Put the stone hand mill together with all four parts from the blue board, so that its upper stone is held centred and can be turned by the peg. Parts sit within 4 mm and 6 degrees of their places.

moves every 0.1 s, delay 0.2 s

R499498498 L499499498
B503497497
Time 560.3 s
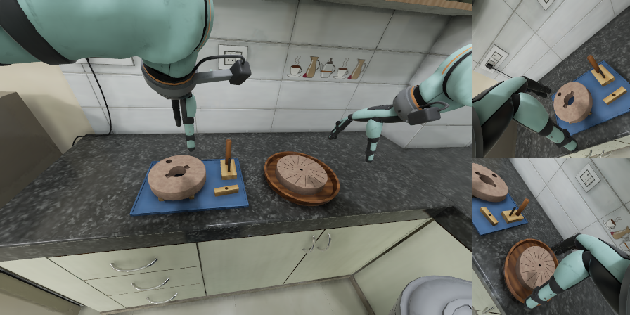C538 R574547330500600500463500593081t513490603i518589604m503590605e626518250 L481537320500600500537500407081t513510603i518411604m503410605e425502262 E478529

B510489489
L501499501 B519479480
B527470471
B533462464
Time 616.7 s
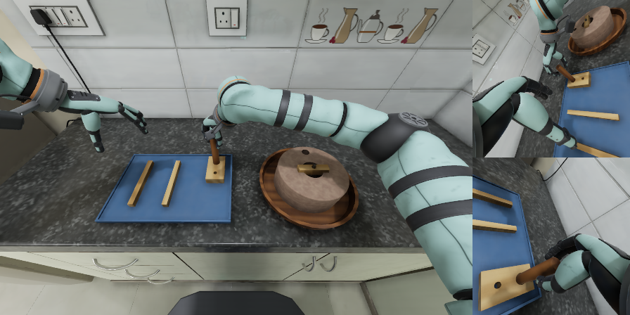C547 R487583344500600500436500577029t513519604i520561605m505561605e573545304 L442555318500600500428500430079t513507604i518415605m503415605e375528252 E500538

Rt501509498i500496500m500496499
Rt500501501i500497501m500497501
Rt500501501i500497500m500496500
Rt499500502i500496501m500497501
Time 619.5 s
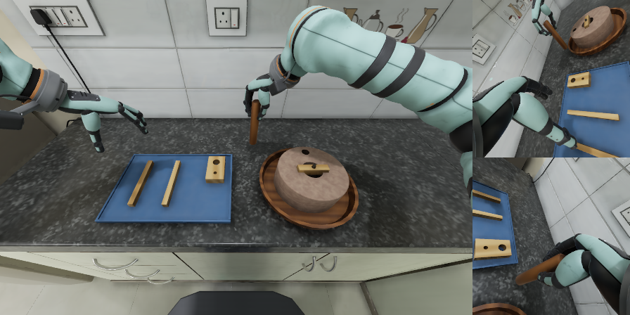C547 R522556343499600500436499577015t513526605i520553605m505553605e603532291 L442555318500600500428500430079t513507604i518415605m503415605e375528252 E500538

R551500498
R550500499
R547503499
R541507498
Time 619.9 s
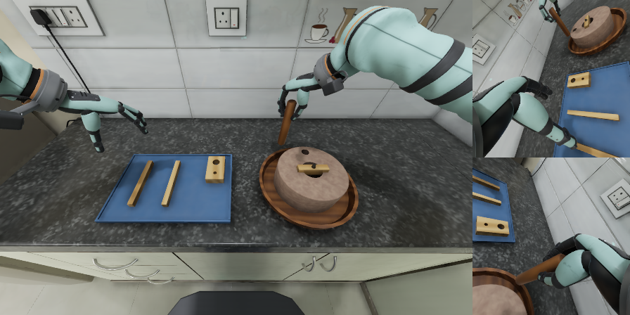C547 R541556343499600500436499577015t513526605i520553605m505553605e614533283 L442555318500600500428500430079t513507604i518415605m503415605e375528252 E500538

R529509498
R516510499
R507506499t500516494
hold
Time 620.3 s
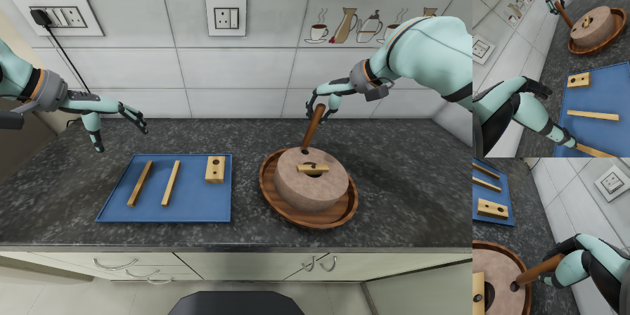C547 R559560343499600500436500577015t513526605i520553605m505553605e623535273 L441555318500600500428499430079t513507604i518415605m503415605e375528252 E500538

R500499499
hold
hold
hold
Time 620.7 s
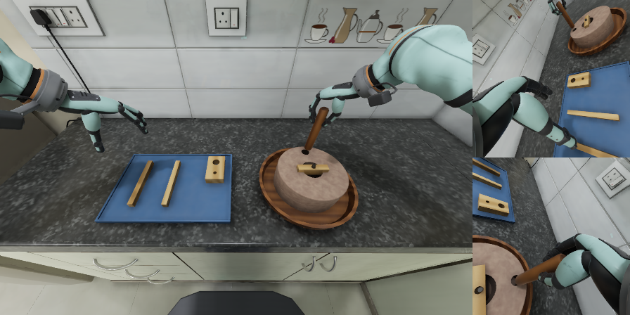C547 R560562343500600500436500577015t512526604i520553605m505553605e623536272 L442555318500600500428499430079t513507604i518415605m503415605e375528252 E500538

R499498499
hold
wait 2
R500503498501500501500
R500507498
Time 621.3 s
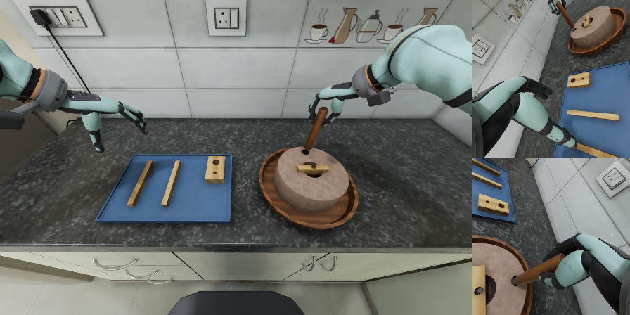C547 R560562343500600500436500577015t512526604i520553605m505553605e623536273 L442555318500600500428499430079t513507604i518415605m503415605e375528252 E500538

R500506498500500501500
R500505498500500501500
R500505499
R500505499
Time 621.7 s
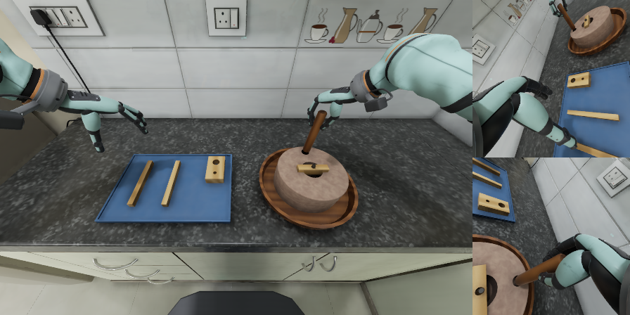C547 R560565342498600500436499577015t512526604i520553605m505553605e624537272 L442555318500600500428499430079t513507604i518415605m503415605e375528252 E500538

R500505499
R500505499t502516495
R500503499
hold
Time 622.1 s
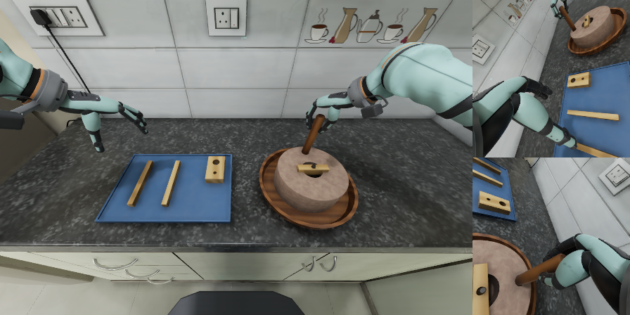C547 R560568343498600500436498577015t512526604i520553605m505553605e624539271 L442555318500600500428499430079t513507604i518415605m503415605e375528252 E500538

hold
hold
R500503498
R500507498
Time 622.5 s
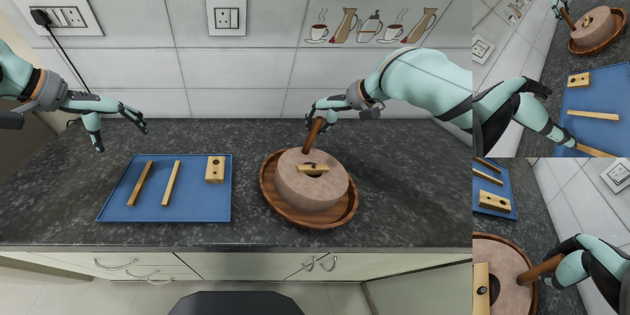C547 R560568343498600500436499577015t512525604i520553605m505553605e624539271 L442555318500600500428499430079t513507604i518415605m503415605e375528252 E500538

R501509499
R500508499t501512496i499494498m500494497
R500504499t500504499i500498499m500498499
Rt500499500i500501500m500501500
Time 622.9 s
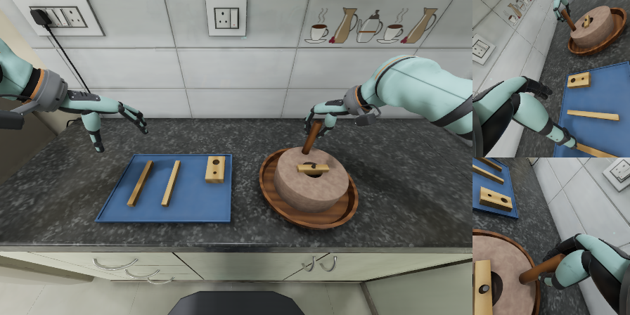C547 R560572342498600500436499577015t512525604i520553605m505553605e625541271 L442555318500600500428499430079t513507604i518415605m503415605e375528252 E500538

Rt500499500i500501500m500501500
Rt500498500i500502500m500502500
Rt500498500i500502500m500503500
Rt500494500i500506500m500506500
Rt501493500i500507500m500507500
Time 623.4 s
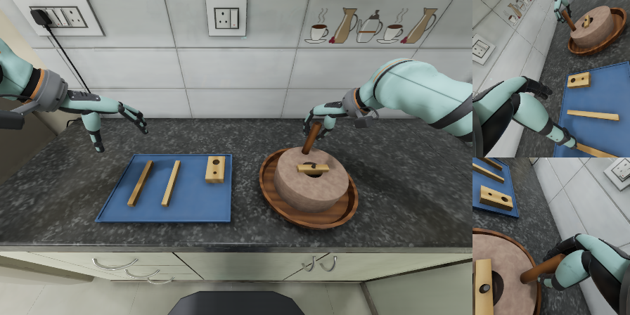C547 R560573343498600500436499577020t512523604i520556605m505556605e625541271 L442555318500600500428499430079t513507604i518415605m503415605e375528252 E500538

hold
hold
hold
hold
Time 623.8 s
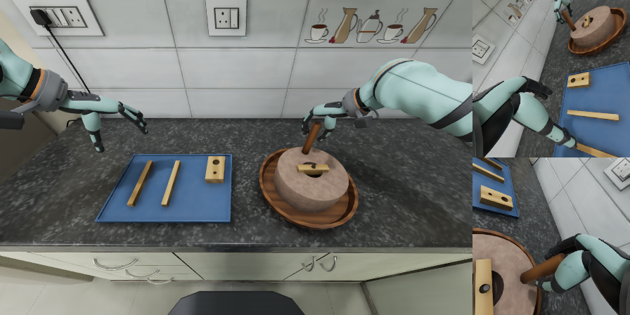C547 R560573342498600500436499577033t513516604i520562605m505562605e625541271 L442555318500600500428499430079t513507604i518415605m503415605e375528252 E500538

R500497499
R500490499
R500480499
R500471498
R501465497t500497500i500502500m500503500
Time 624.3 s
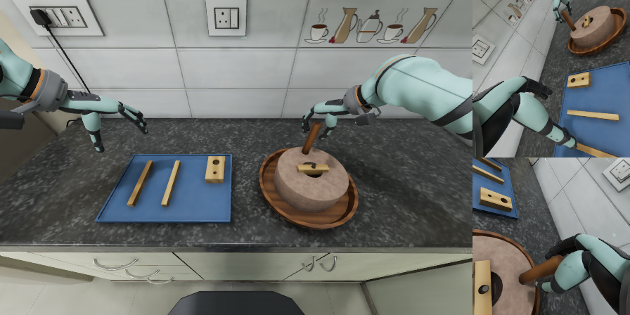C547 R560569343498600500436498577034t513516604i520563605m505563605e624539271 L442555318499600500428499430079t513507604i518415605m503415605e375528252 E500538

R503465492t500492500i500508500m500508500
R506470484t500487500i500513500m500513500
R513480471
R518489459t500493500
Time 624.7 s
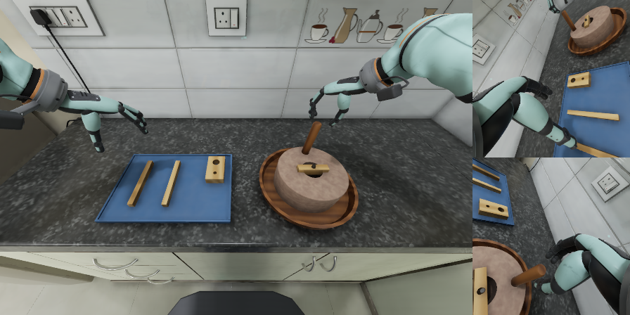C547 R561555339498600501436498577047t513510604i520569606m505569605e625533269 L442555318500600500428499430079t513507604i518415605m503415605e375528252 E500538

R519493455
R518495457
R514496467
R509497479
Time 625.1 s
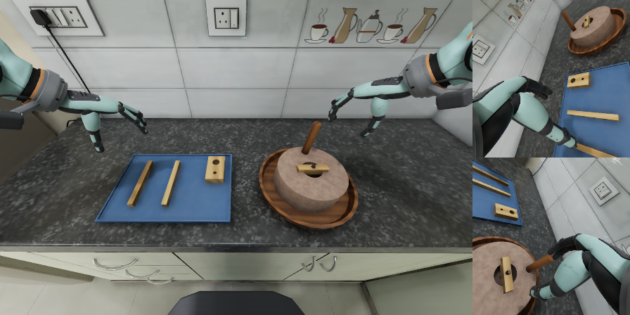C547 R569552321498600502436498577060t513503604i520576605m505576605e632526250 L441555318500600500428500430079t513507604i518415605m503415605e375528252 E500538

R504499490
hold
hold
hold
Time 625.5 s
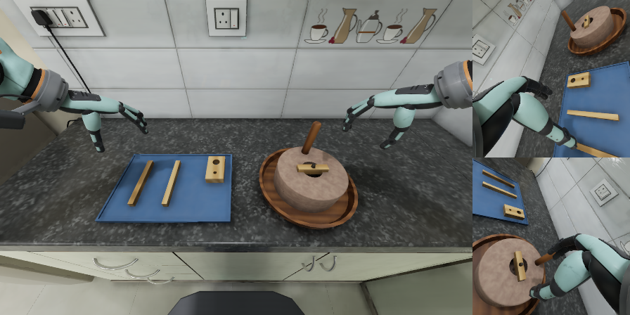C547 R571551316498600501436498577061t513503604i520576605m505576605e633523243 L441555319500600500428499430079t513507604i518415605m503415605e375528252 E500538

hold
hold
hold
hold
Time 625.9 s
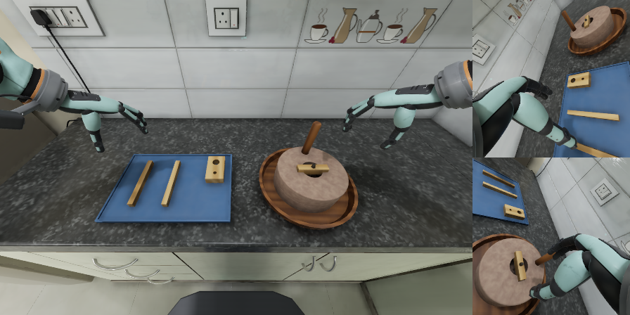C547 R571551316498600500436498577061t513503604i520576605m505576605e633523243 L442555319500600500428499430079t513507604i518415605m503415605e375528252 E500538

hold
hold
hold
hold
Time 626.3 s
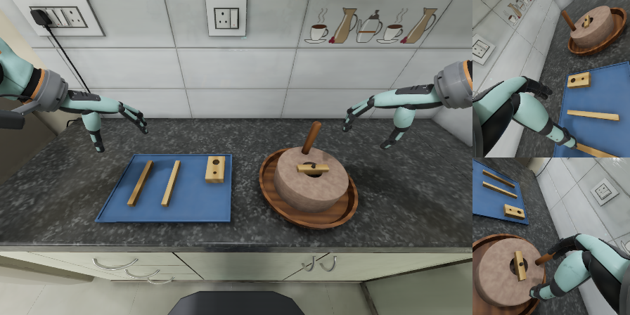C547 R571551316498600500436499577061t513503604i520576605m505576605e633523243 L441555319499600500428499430079t513507604i518415605m503415605e375528252 E500538

hold
hold
hold
hold
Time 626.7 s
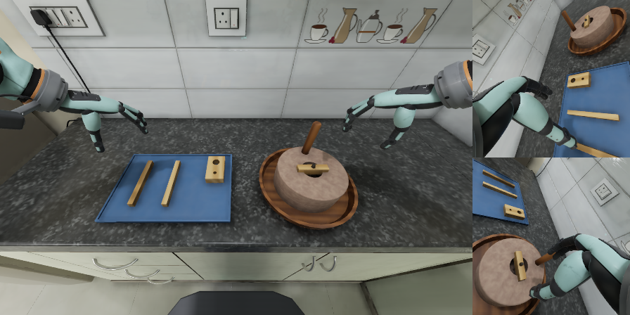C547 R571551316498600500436498577061t513503604i520576605m505576605e633523243 L442555319500600500428499430079t513507604i518415605m503415605e375528252 E500538

done
